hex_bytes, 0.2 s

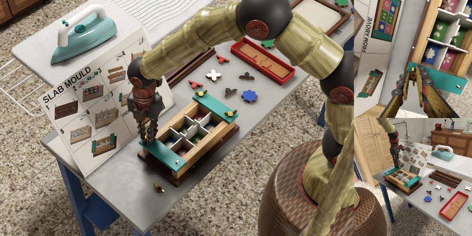R -93 1258 932, 0 100 0, 92 0 -38, 15. Base. Camera 2207, 0 78 62, 100 0 0

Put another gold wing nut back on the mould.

7FE803814805802C68FFF800800800
